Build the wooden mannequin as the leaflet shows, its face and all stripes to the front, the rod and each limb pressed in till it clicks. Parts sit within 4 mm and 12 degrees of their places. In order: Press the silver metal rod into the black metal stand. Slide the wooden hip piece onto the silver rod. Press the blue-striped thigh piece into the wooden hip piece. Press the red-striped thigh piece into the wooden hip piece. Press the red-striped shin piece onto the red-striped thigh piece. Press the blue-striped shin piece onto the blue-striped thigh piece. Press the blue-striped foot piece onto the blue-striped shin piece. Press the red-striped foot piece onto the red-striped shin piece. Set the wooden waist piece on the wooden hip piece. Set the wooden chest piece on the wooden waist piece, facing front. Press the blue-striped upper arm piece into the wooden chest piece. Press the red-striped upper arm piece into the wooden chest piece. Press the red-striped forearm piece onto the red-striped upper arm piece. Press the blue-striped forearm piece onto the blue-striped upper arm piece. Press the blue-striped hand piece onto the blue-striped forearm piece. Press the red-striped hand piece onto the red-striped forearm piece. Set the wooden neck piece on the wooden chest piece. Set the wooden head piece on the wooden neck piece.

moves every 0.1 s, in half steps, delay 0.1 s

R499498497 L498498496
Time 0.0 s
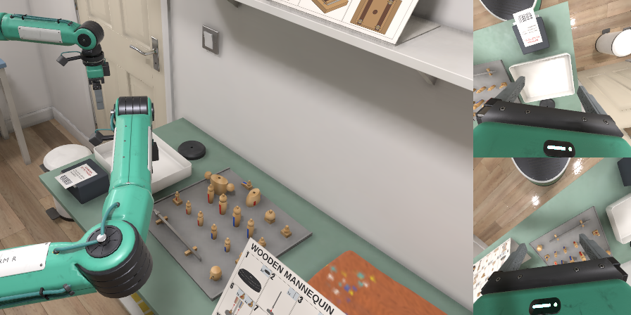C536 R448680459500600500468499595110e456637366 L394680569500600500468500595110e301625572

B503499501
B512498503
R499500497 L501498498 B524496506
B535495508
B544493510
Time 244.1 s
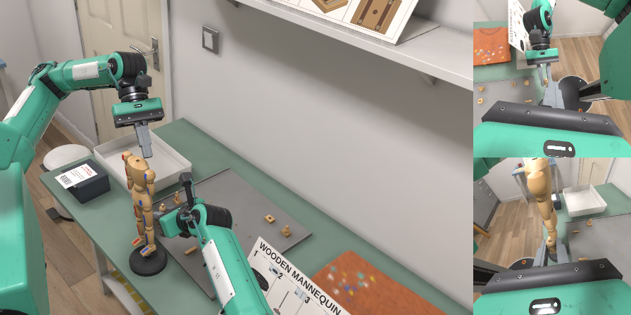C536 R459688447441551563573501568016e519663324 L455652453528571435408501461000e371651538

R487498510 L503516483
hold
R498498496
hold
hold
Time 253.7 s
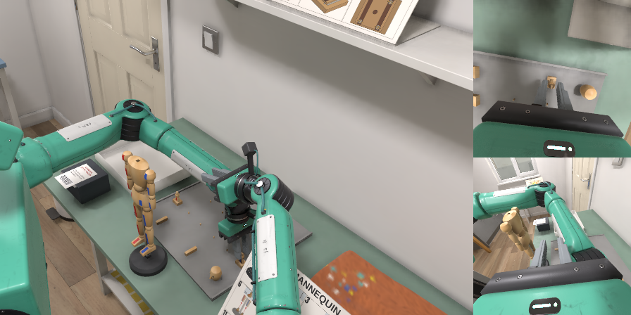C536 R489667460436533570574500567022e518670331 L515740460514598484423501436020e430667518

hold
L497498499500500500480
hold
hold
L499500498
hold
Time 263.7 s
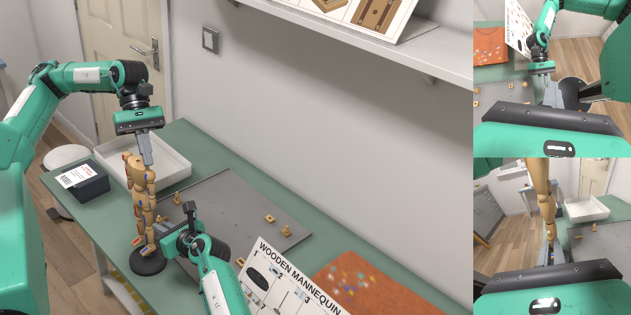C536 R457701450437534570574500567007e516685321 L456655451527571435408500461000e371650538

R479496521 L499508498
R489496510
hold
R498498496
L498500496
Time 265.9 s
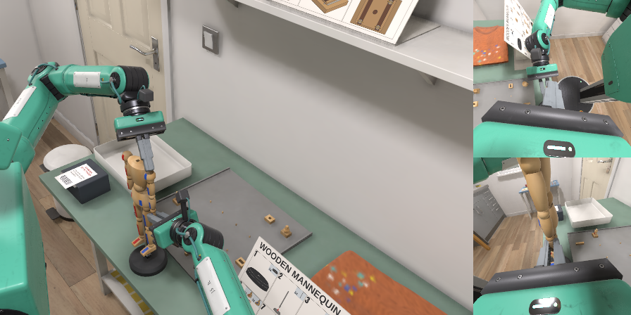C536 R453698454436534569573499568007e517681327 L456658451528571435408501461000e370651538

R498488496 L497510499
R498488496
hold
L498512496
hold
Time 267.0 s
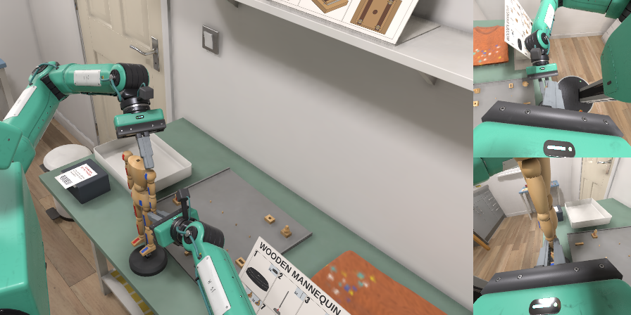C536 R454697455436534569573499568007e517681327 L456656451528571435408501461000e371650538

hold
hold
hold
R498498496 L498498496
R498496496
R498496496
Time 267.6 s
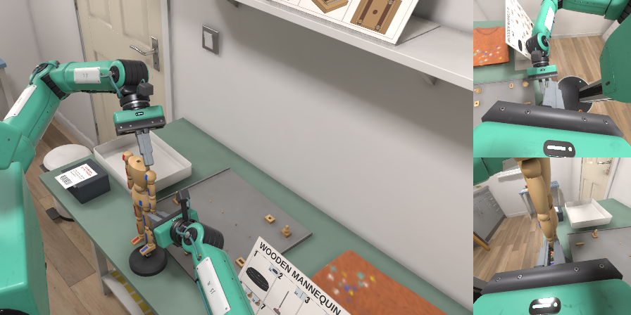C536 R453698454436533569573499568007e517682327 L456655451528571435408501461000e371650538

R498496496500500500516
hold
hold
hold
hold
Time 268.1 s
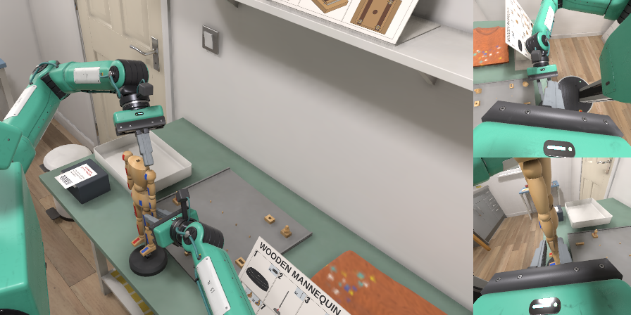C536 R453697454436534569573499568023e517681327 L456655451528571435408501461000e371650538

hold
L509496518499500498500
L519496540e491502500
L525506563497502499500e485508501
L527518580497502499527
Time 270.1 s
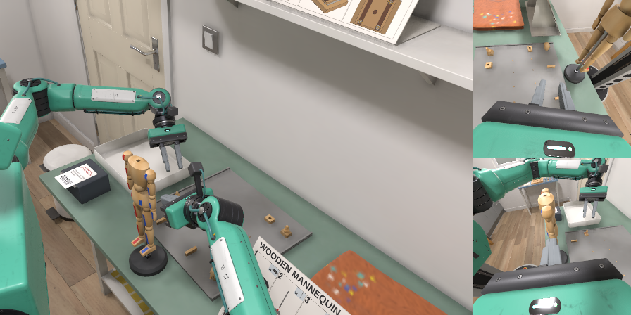C536 R463668444440544566574499568000e519658318 L462708512527564428406501465027e355665537

R467406533493500494500 L498592547497500499500
R458424542493500494500 L498586538
R453440546495500494500e487428566 L497578532499502498500
R456458543496500495500e484440560 L498564519
R460470541496502495500 L499548507500500500500
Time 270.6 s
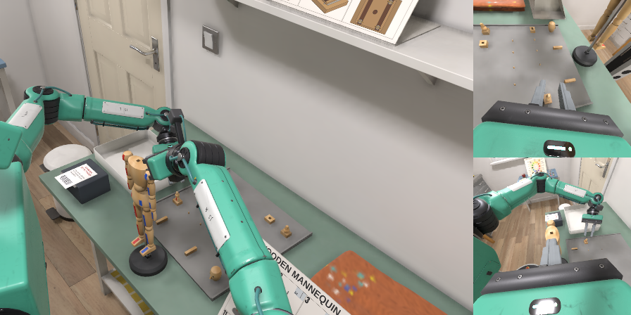C536 R454651454442550564573499568000e517641330 L462729522527562426406501466027e360670537

R450482548496502495500 L500526500
R440490559496500495500 L499508498
R443508558496500495500
R455522545496500495500
R469528528
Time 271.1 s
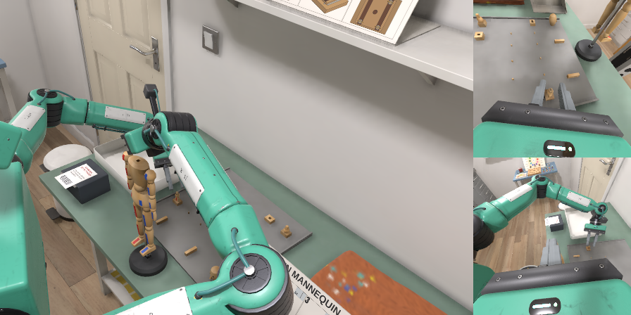C536 R441650468444556561574500568000e511629348 L462734523527562426406501466027e362672537

R481528516
R491518504
hold
L499498498
hold
hold
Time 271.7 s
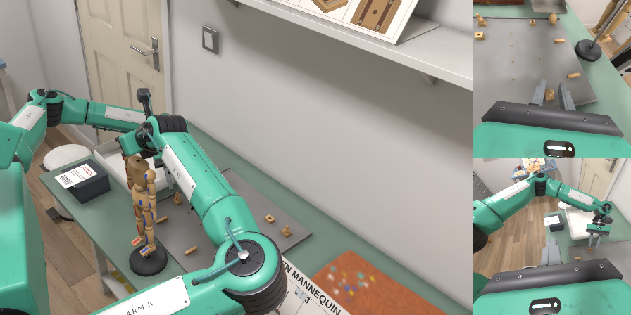C536 R437654472444557561574500568000e509629354 L462734523527562426406501466027e362672537

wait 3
L498512496
L498526496
L498536496
L499536498e515508499
L499530498
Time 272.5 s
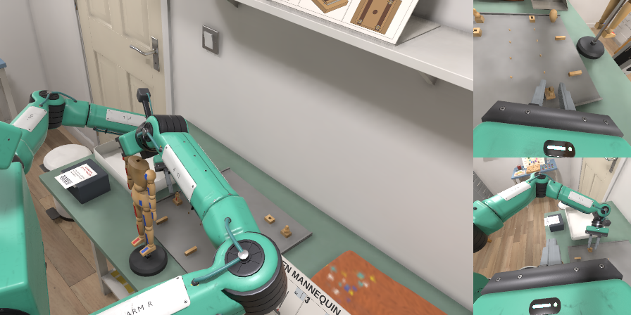C536 R437654472444557561574500568000e509629354 L462739523527562426406501466027e363674537

L499520498
hold
hold
hold
L499498498500500500473
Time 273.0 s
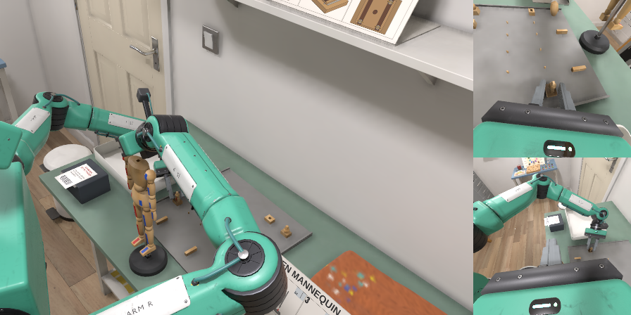C536 R437654472444557561574500568000e509629354 L462744523527562426406501466027e364675537

hold
hold
hold
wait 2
L498478496
L497458495
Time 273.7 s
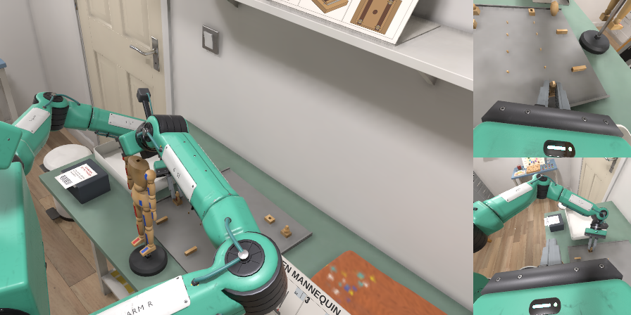C536 R437654472444557561574500568000e509629354 L462744523527562426406501466013e364675537

L493440490
L486432480499498498500
L470428465
L456426448500498500500
L445428435
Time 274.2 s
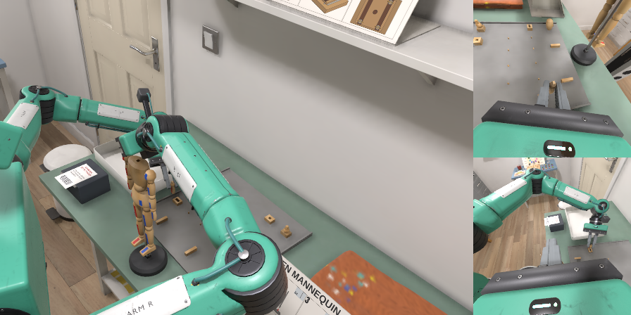C536 R437654472444556561574500568000e509629354 L456726516529562427406501465013e352668536

L443432430
L442436428497498499500
R499500498 L442436428
L442438428
L444436427500500500500
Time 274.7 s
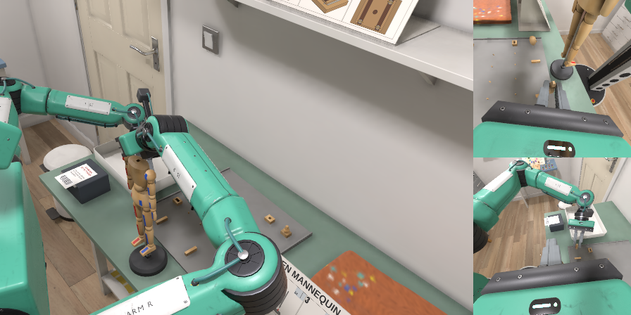C536 R437655472444557561574500568000e509630354 L441710498530562427407502463013e333660531

L447440425500498500500
L453444425
L470456426
L486470432498500501500
L501484442
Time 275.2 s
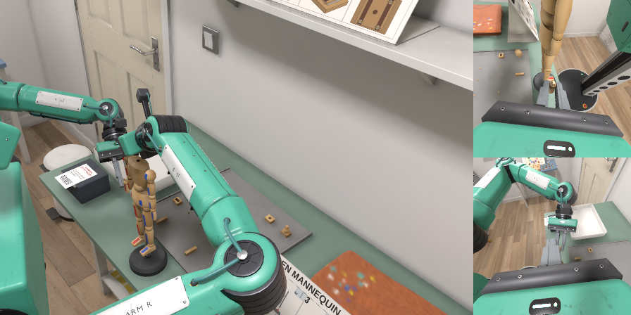C536 R437654472444557561574500568000e509630354 L432698481531562428407502462013e323656526

L508492456
L508496474
hold
L498498496
hold
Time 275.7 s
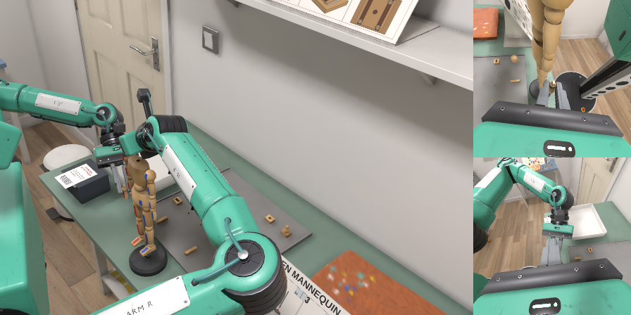C536 R437655472444557561574500568000e509630354 L433697474531562427408501462013e325656527

hold
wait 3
R498502496 L512498488
R498508496 L526498479498498501500
R499512498 L529500477496498502500
R499510498 L525498482
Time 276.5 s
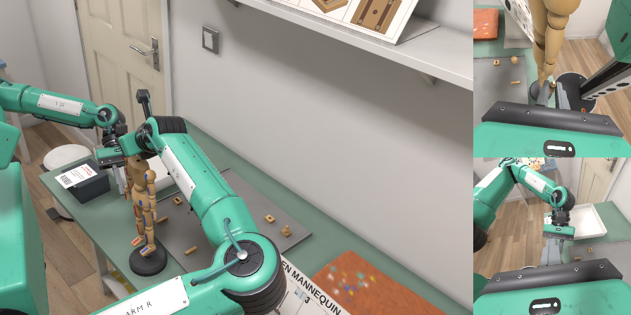C536 R437655472444557561574499568000e509630354 L436697472531561427408500462013e328657529

L512498488
L504496494500500500500
hold
hold
hold
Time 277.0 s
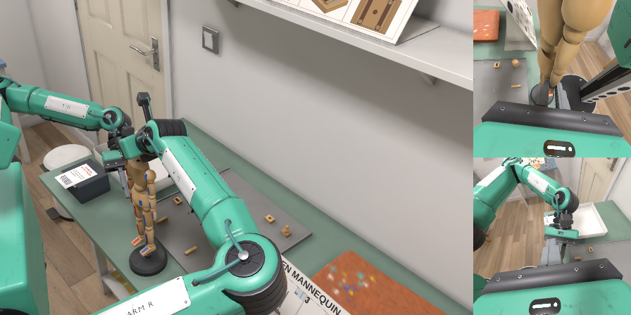C536 R437657472444557561574500568000e509630355 L439697470530560426408499461013e332659531

hold
L498498496
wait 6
R500498496497500499500 L499496498
R500500496 L499494498497498499500
R498502496 L497490499
L497490499
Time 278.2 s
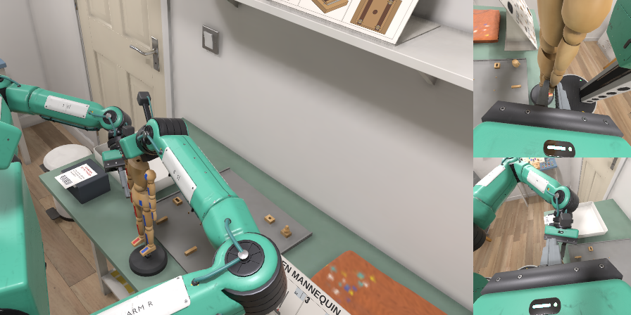C536 R437657472445557560574500568000e509630355 L439696470531560426408499461013e332659531

R498504496 L497490499
R499506498 L499490498
R499506498
hold
L498498496
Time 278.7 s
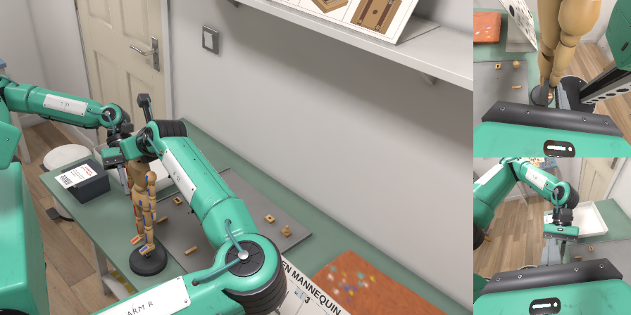C536 R437658472444557560574500568000e509631355 L439694470531559426408499460013e331658530

hold
hold
L499494498
R500502496 L499490498
R500504496 L499488498
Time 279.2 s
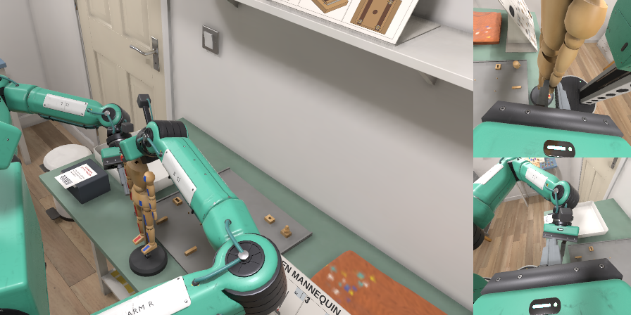C536 R437658472444557560574500568000e509631355 L439694470531559426408499460013e331658530

R498508496 L499488498
hold
hold
R498502496 L498494496
R498494496 L498500496
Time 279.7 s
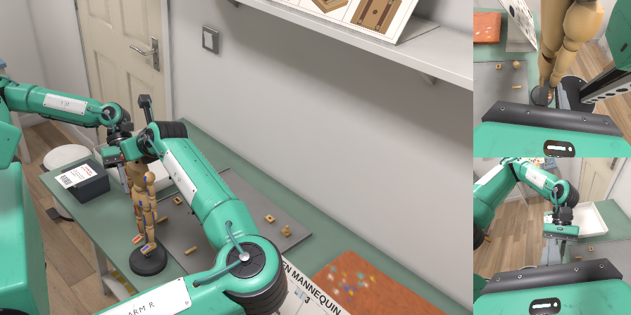C536 R438658472444557560574500568000e510631355 L439693470531560426408499461013e331658531

R496482497 L499504498500500500500
R496472497 L499506498
R498478496 L499506498
hold
hold
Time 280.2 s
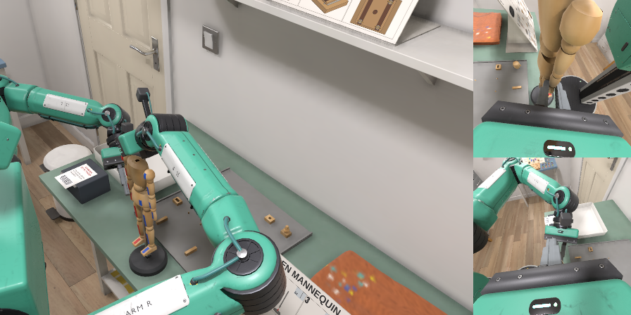C536 R437654472445558560574500568000e509629355 L439694470531559426408499461013e331658531

R499498498
hold
L498496496
L498492496
hold
L499496498500502500514
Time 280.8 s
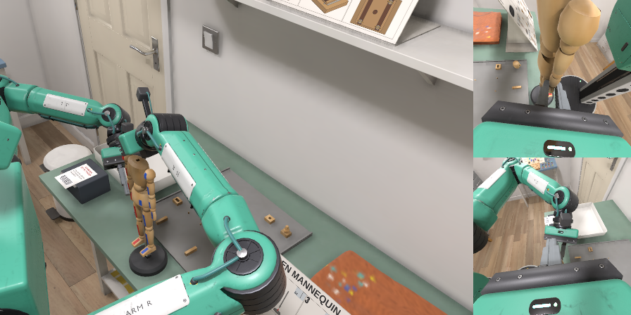C536 R437654472445558560574500568000e509629355 L439694470531560426408499460013e331658531

hold
hold
hold
hold
hold
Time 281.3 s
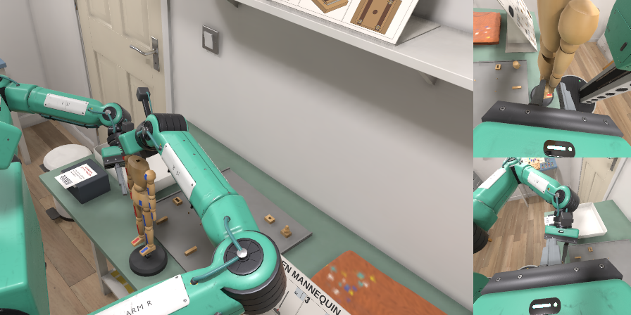C536 R437654472445558560574500568000e509629355 L439694470531560426408499461027e332659531

hold
hold
R506492489503500501500 L492498515
R512486483504500503500 L485498534
R513484481504500505500 L486498542502498499500
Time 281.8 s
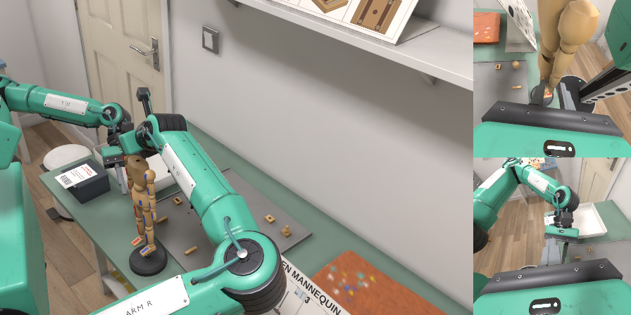C536 R438654471444557561574500568000e510630353 L438694472530560426408499461027e329658530

R509486482504500505500 L496502539503498501500
R510488484504500503500 L521508534504498503500
R513488485504500503500 L547512529504496503500
R516486482504500505500 L575520522506494504500
R518484476504500505500 L592526516506494504496e593526533
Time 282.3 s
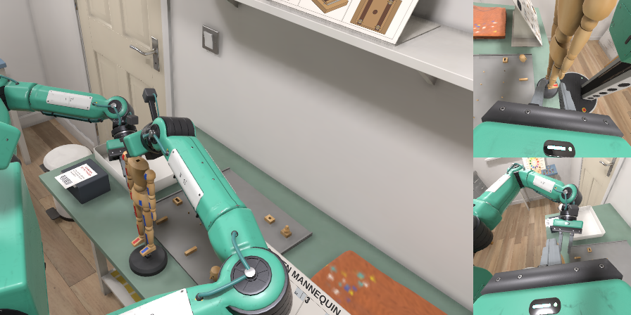C536 R442650467443553563574500567000e512633347 L444696482532562428409498459027e336660532

R517484474506500504500 L602528510508494503500e603522531
R519486474506500504500 L605528506509492505500
R519488474505500506500 L606530505509492505500
R520486473505500506500 L606530505508492503500
R520492473506500504500 L606530505508492503500
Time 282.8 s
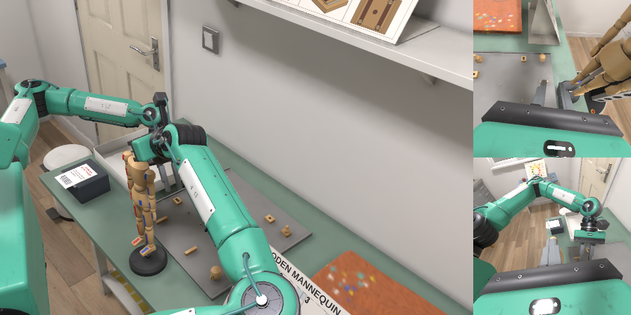C536 R446647462441548565574500567000e515637341 L468703485532567433411497454023e358665537

R520494473506500504500e510524469 L605530503508490503500
R519496471505500506500e509524467 L605530503508490503500
R519498471505500506500e508528470 L606528505508492503500
R520500473506500504500 L607528507508492503500e604508482
R520504473506500504500 L607528507510492502500e608504476
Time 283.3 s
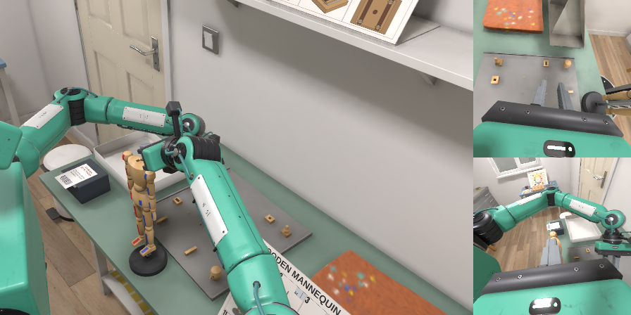C536 R452646455439541567574501567000e517642332 L496711487534572439415497448023e385670537

R519506474505500506500 L607526507510490502500e601506470
R519506474505500506500 L606526505510490502500e606508463
R519508475506500504500 L607524507508490503500e601508457
R519512474506500504500 L607526507507492501500e602506450
R518510476505500506500 L606526505507492501500e601506442
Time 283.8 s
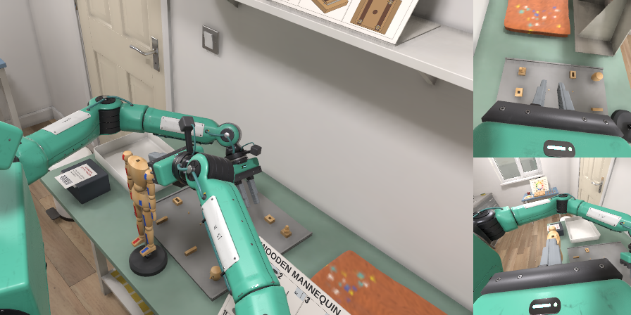C536 R459649449437535570574500567000e519653323 L527719490536577448419498441023e417672526

R518512476505500506500 L602528505509490500500e604510435
R514510478504500505500 L586532504507492501500
R511510481504500503500 L566534504507492501500
R508508485504500503500 L539534504
R507506488 L517532503
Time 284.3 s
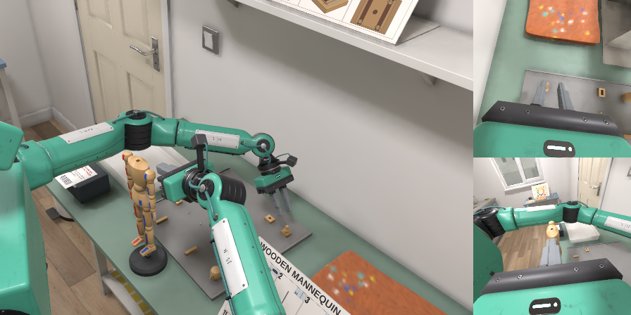C536 R463652444436529571575501567000e519660317 L549728491538580454423500436023e436675512

R503502492503500501500 L504520500502498499500
hold
hold
L497498499
hold
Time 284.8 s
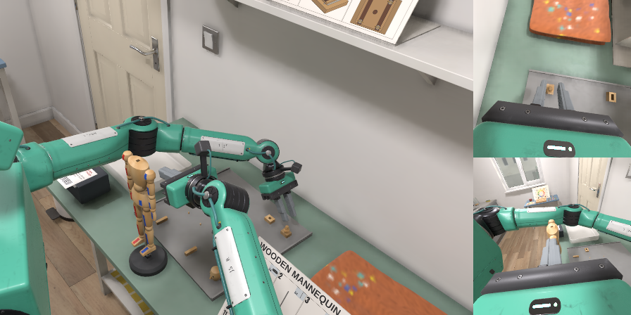C536 R464652442436528572575500567000e519662315 L551732491538581455424500436023e437676511

hold
L497498499
R497500499
hold
L497498499
R499498498
hold
hold
hold
R497498499
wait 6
L496512497
L496526497
L496536497
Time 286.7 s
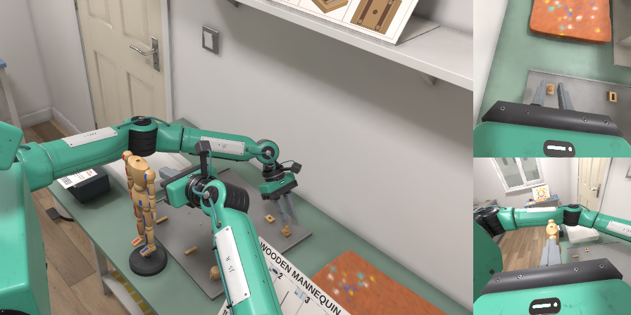C536 R464652443436528572574500567000e519662316 L551734491538581455423500436023e437677511

L499536498
L499530498502500499500
L496520497
L497508499
hold
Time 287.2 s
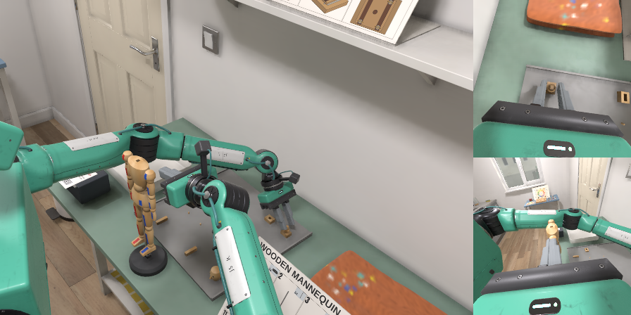C536 R464652443436528572574500567000e519662316 L551742491538581456423501436023e437681509

hold
L496498497500500500477
hold
L497498499
hold
